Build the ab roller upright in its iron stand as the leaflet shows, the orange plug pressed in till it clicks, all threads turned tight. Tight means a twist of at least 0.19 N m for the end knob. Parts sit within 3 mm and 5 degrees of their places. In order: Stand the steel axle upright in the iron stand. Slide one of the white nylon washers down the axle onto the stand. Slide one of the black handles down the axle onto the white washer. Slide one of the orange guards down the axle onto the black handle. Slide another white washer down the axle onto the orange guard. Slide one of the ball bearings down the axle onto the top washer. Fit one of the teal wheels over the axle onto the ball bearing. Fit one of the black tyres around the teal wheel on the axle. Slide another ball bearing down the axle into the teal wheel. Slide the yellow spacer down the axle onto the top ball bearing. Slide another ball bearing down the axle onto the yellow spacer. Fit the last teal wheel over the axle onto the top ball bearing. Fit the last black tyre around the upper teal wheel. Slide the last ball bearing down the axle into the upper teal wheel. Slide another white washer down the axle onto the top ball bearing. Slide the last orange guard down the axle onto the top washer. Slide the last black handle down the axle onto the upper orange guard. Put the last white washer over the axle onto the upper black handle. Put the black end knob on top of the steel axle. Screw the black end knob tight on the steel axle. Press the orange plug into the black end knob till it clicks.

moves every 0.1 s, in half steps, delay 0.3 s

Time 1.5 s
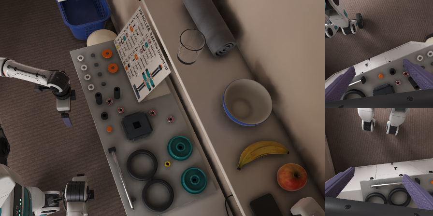C566 R468823282500600500488500599128e465769208 L441828378500600500488500599128e370773396

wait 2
L504502500499500498500
L514506502500500496500
L524510505501500493500
L533512505501500488500
L541516508502500486500
L550518509503500481500e506508504
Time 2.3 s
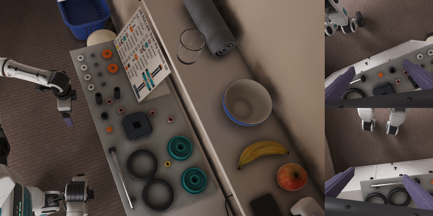C566 R468823282500600500488500599128e465769208 L444829379503600500488500599128e370774397

L559520509502502479500e506508504
L565520508503502477500e507512506
L573520511503502472500e508516508
L579518511504504470500e509520509
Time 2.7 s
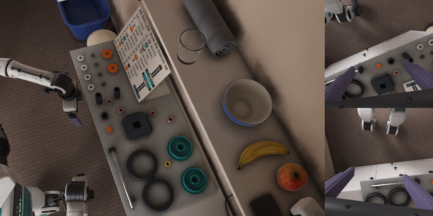C566 R468823282500600500488500599128e465769208 L455833381515599502488500599128e372775398

L583518509503506468500e509522509
L587514507503508463500e508522508
L590510506504510461500e508524508
L590506500504512461500e509528509
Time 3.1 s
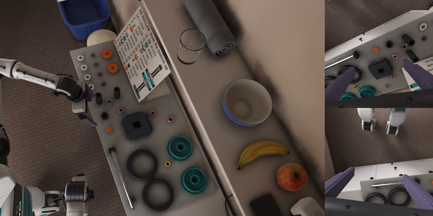C566 R468823282500600500488500599128e465769208 L472837383536593503491500600128e375779399

L588500496504514459500e509528509
L584494491505516456500e506528508
L579490485506518456500e506530508
L571484477506522456500e507526506
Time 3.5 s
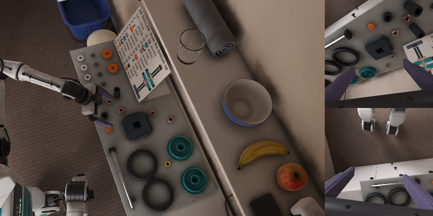C566 R468823282500600500488500599128e465769208 L491839383561579502500498600128e377783401

L562478468506524456500e504520505
L551474462507528457500e506518504
L538472452507532457500e506516504
L524470446508534459500e503510503
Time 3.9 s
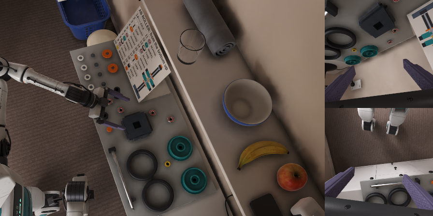C566 R468823282500600500488500599128e465769208 L507836379583556493514491599128e379787402

L509470437511538460500
L494470428513544461500e504498500
L478468420517550460500e508494499
L459466409524556455500e511502500
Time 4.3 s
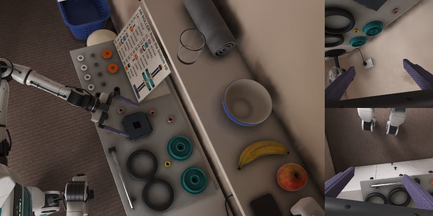C566 R468823282500600500488500599128e465769208 L512829365591527470537474589128e380790403

L441462402533560446500e507506501
L425458400544564437500e503512503
L414464409552564429500e502520504
L409476429556558425500e497524503
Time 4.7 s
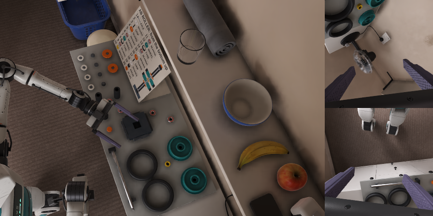C566 R468823282500600500488500599128e465769208 L504822347580508440553445564128e382790403

L413488447557552422500e491526504
L419498466556548420500e493526503
L427514484555544423500e493528503
L438524499554540425500e488526503
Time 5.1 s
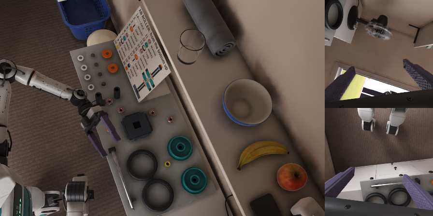C566 R468823282500600500488500599128e465769208 L485817331549504413527404511128e381795403

L447534513552536431500e490524502
L457542526552534435500e489520500
L464546538551532442500
L472546545547530448500
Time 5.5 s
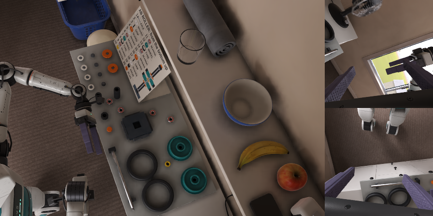C566 R468823282500600500488500599128e465769208 L471822330528522407469410470128e378801404

L477546552546528456500
L482546558544524461500e489516500
L487542560542522466500e491512500
L488538562540520471500e491510500
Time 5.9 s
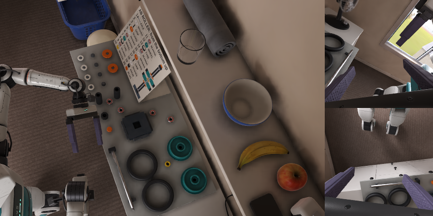C566 R468823282500600500488500599128e465769208 L465832340521546414430446454128e376807404

L492532561536516477500e493510499
L493528558531514482500e491504500
L492524552528512485500e493506499
L492520547526510489500
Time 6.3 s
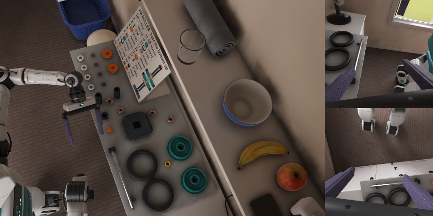C566 R468823282500600500488500599128e465769208 L462841355523567429413481455128e373810403

L495514542520508491500
L495512533515506495500
L495508524512504497500
L498504516507502497500
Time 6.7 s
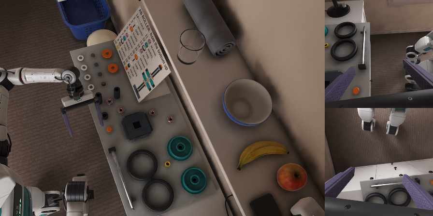C566 R468823282500600500488500599128e465769208 L460845364524575439409495459128e371812403

L499502507504502498500
hold
hold
hold
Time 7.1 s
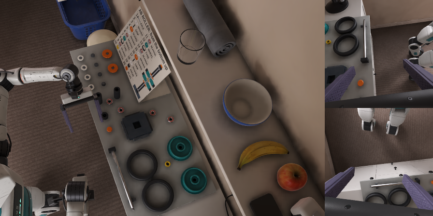C566 R468823282500600500488500599128e465769208 L460846368524578443408500461128e371813403

B500500505
B500500513
B500500522
B500500530
B500500539
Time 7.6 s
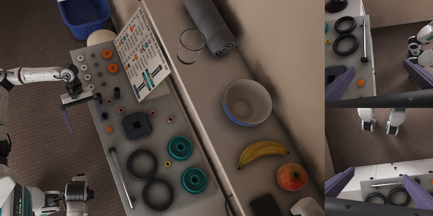C566 R468823283500600500487500599128e466769210 L459846369525579443408500460128e369813403

L499500503 B500500547
R499500503 B500500554
B500500560
B500500566
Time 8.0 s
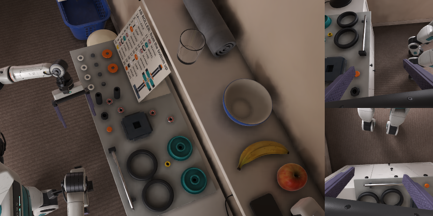C566 R465823292500600500477500597128e472769220 L448846377530579446413500451128e353813401

B500500571
L497500499 B500500574
L497500499500498500500 B500500577
B500500580
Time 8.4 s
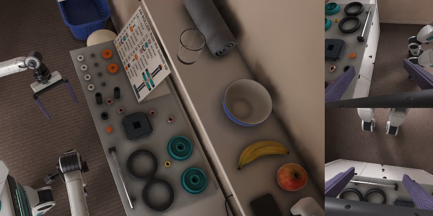C566 R458823309500600500458500591128e479769240 L425846388540579453424500435128e326813393

B500500581
B500500580
B500500579
B500500577
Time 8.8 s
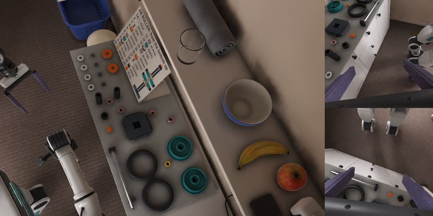C566 R443823329500600500435500576128e481769266 L389846397552578466445500416128e296814377

B500500574
B500500570
B500500564
B500500558
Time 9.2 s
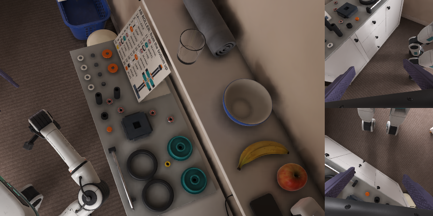C566 R426823343500600500419500559128e478769291 L358846396558578479466500406128e272814355

L503500501 B500500552
B500500545
L500502500501502502500 B500500537
B500500529
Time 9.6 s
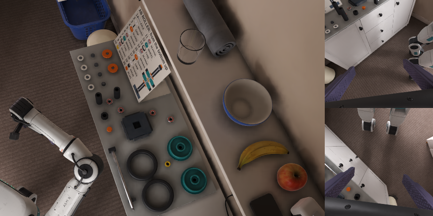C566 R413823351500600500411500545128e472769309 L337846391561578489482500402128e257814335

R502500499 L502500499 B500500520
B500500511
L503500501 B501500501
L503500501 B505500491
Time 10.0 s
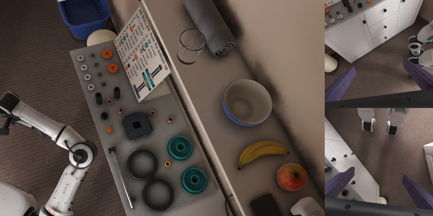C566 R403823354500600500406500535128e467769318 L324847387561579495492500400128e251813323

B512500480
B519499469
R503502503 L503500503 B525499459
B530499450
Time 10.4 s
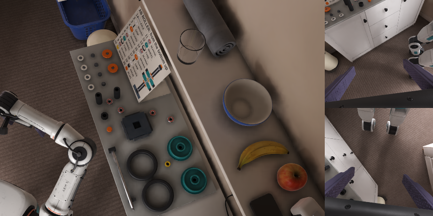C566 R406823355500600500407500537128e470769318 L327846390561579494490501400128e254813329

L503500501 B534498441
R502500499 B538498434
B542497429
B544497426
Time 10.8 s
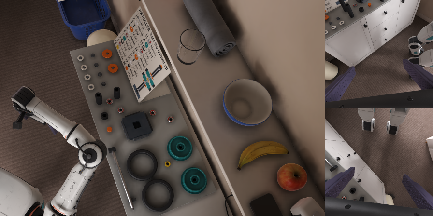C566 R421823361500600500412500548128e482769314 L347846405560579487478500402128e270813358

B545497424
B546497422
B546497423
L503500501500500500500 B544497425
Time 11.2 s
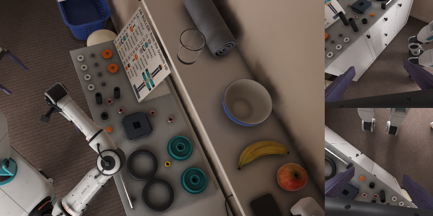C566 R450823365500600500425500566128e499769306 L387846425555579474457500410128e302812397

B541497430
L499498498 B538497435
B534498442
R500500500 B529499450
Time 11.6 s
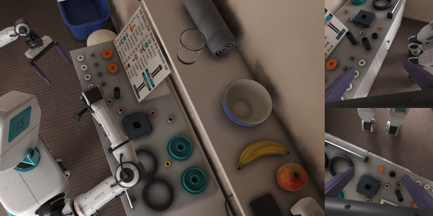C566 R484823363500600500445500583128e514769295 L439847436546579460435500424128e343812428

L498500501 B524499459
B518499469
L496500500 B512500480
B505500491
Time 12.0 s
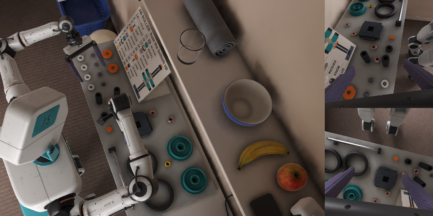C566 R502823357500600500457500590128e523769285 L468846436540579454425500434128e375812443

R495498502 L496498502
R496498502
hold
hold
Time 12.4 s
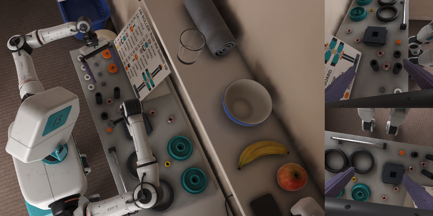C566 R507823355500600500462500593128e524769282 L477847435538579452421500438128e383813446

hold
hold
R499504498503510501460 L490512502500500500460
R498508496503522501460 L479530503500500500460
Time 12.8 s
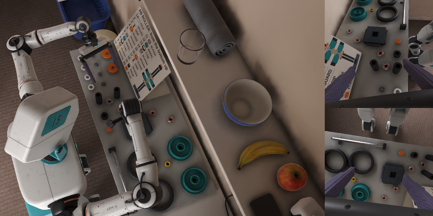C566 R507823355500600500462500593128e524769283 L477846435538579452421500438128e382813446

R497516493506540504460 L463554505500500500460
R496522491509554505460 L447572508500500500460
R495524489508562508460 L439584510500500500460
R494524487509566509460 L437588511500500500465e457558453
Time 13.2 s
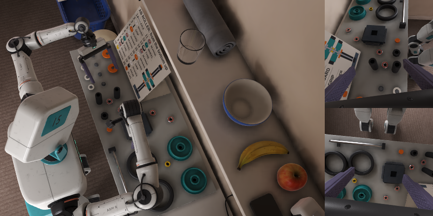C566 R507824354499600502473498596109e525769280 L474851436538579452421500438116e379819443

R494526487509566509460 L442588508e462540458
R496526486508566512470e503498462 L453584508e471532465
R497524488507566515500 L472566506
R497524488507566515500 L490544502
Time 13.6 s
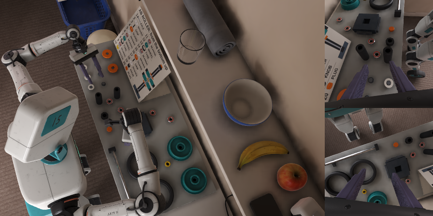C566 R506830352496599510521491597048e527770272 L461869438539578451422500438052e370833433

R494526487505566515500 L498522501
R494526487505564515500 L500506500
R494524487505564517500e499500463
R494524487504564520500e498500461
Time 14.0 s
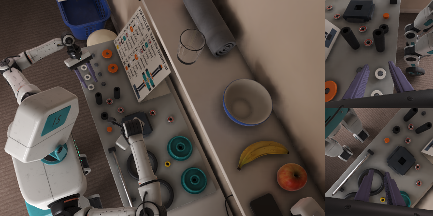C566 R505835349493598517567492574028e528770263 L456882439538578451421500438052e368836430

R494526487503564521500e498502466
R497526488503564521500
R497524488503564523500
R494524487502564525500
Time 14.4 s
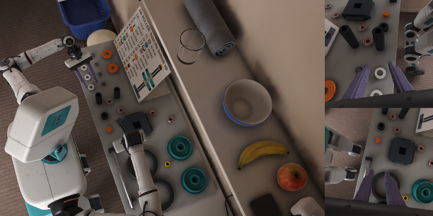C566 R504841346490596525594501534028e527770256 L456882439538579452422500438052e367836430

R494524487502562525500
R494524487501562526500e494502468
R494524487500562529500
R494524487500560529500
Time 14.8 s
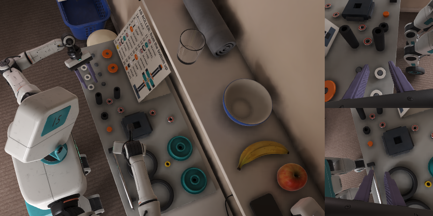C566 R503847343487594532597519486028e527773248 L456882439538579452422500438052e368836430

R496526486500560529500
R496526486499560531500
R494524487499560533500
R494524487499558533500e491506471
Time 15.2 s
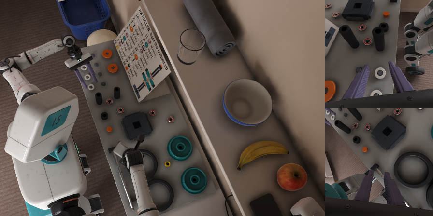C566 R502852341484591539574537445028e526774241 L456882439538579452422500438052e368836430

R494524487498558534500
R494524487496556535500
R497524488497556537500
R496524486497556538500
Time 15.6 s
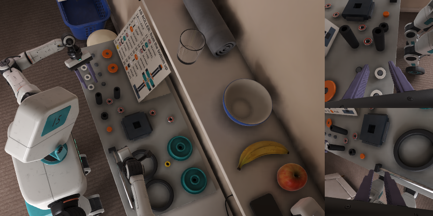C566 R500858338481586547532550420028e525776235 L456882439538579452422500438052e368836430

R494524487496554539500
R494524487494554540500e498546466
R494524487495554542500e496558460
R496524486495552542500e492554462
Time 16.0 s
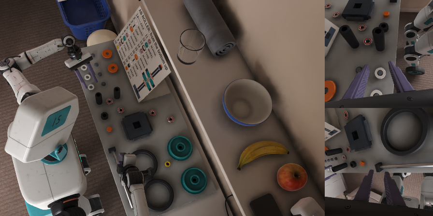C566 R499864335478581554474549416028e523780229 L456882439538579452422500438052e368836430

R496524486495550542500e489548465
R494528487494550544500
R494534487494548544500e487540471
R497540488495544542500e487544475
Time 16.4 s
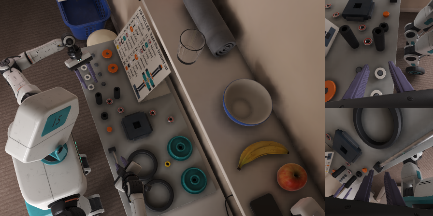C566 R498869332475576560431529434028e522792221 L456882439538579452422500438052e367836430

R499542492496532530500e493532485
R498538495497516517500e502518499
R499522498498506505500e503510501
hold
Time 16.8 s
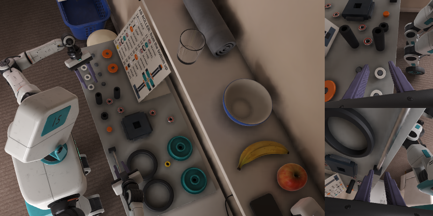C566 R497877329473571565409503460028e520800216 L456882439538579452422500438052e368836430

hold
R500500500
R500502500
R499512498
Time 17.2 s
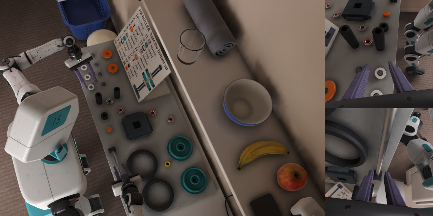C566 R497880329473571566407500462028e520802216 L456882439538579452422500438052e368836430

R501526497e502518499
R501540497e503530503 Le500502500
R502546499e505528506
R500538500e504522505
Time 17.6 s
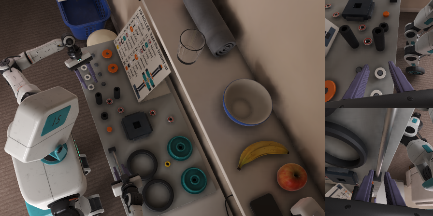C566 R497883329473571565408500462028e520804217 L456882439538579452422500438052e367836430

R500524500500502500472e502516504
R500512500e500508500
R500506500e500504500
hold
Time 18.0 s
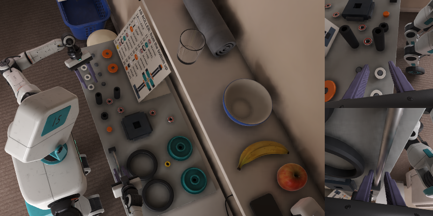C566 R497891329473571566407500462028e521809218 L456882439538579452422500438052e368836430

hold
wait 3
R500486500
R500466500500498500500
R503438507503492492500
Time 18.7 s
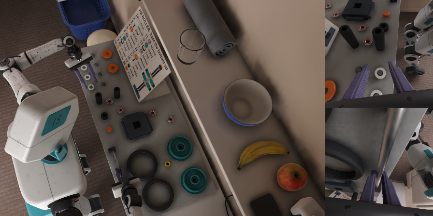C566 R497891329474571566407500463015e521809218 L456882439538579452422500438052e368836430

R505424515507484486500
R510434526511472475500
R512452536515462465500
R514466542515458460500
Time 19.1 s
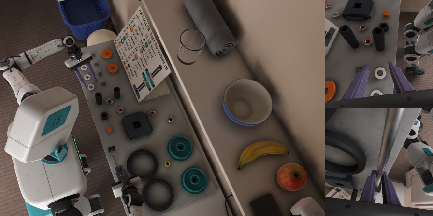C566 R498882330474571565409504459015e520805216 L456882439538579452422500438052e368836430

R514476542517458460500
R513480540518458461500e521490537
R515480539517458460500
R516478541517458460500
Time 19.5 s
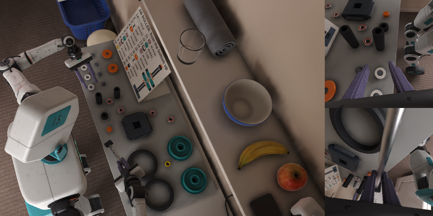C566 R500872338473571565429531436015e524802223 L456882439538579452422500438052e368836430

R513478540517458460500
R515480539517458460500
R515480539517458460500
R513480540517456460500
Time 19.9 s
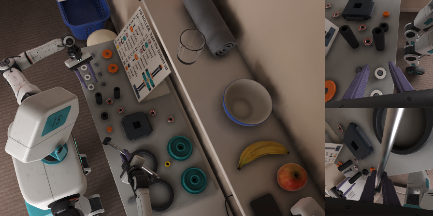C566 R503868346473571565466556424015e529801231 L456882439538579452422500438052e368836430

R513480540517456460500
R515480539517458460500
R515480539518458461500
R513480540518458461500
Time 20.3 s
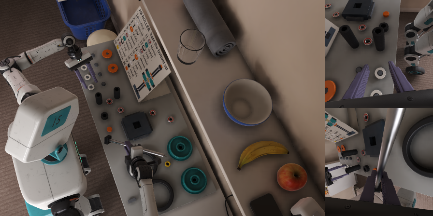C566 R506864355473571565512569429015e532801239 L456882439538579452422500438052e368836430

R513480540517458460500
R515480539517458460500
R515478539517456460500
R513480540517456460500
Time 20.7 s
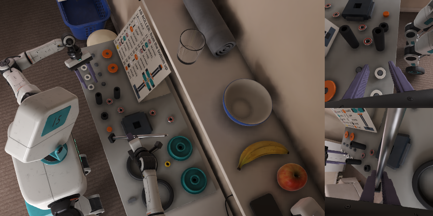C566 R510860365474571565558566452015e534802247 L456882439538579452422500438052e368836430

R513480540518458461500e505502535
R513480540518458461500e504500538
R515480539517456460500
R513480540517458460500
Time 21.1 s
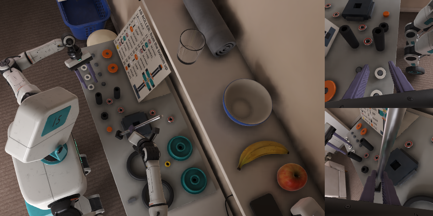C566 R512856373473571565584550479015e535803255 L456882439538579452422500438052e368836430

R513484540518458461500
R514498537516460462500
R512514532515464465500
R507526521510476478500
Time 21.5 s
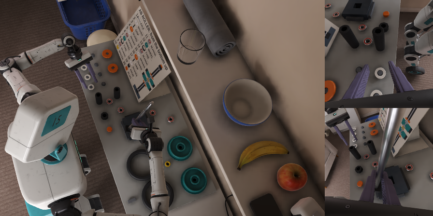C566 R515852382474571565596523514015e536804264 L456882439538579452422500438052e368836430

R501530508505490491500
R501520502
hold
hold
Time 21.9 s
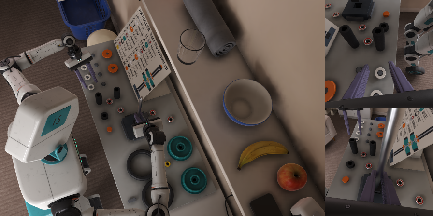C566 R518856388473571566593500537015e535809268 L456882439538579452422500438052e368836430

hold
hold
R500506500500498500500
R500516500
R500518500
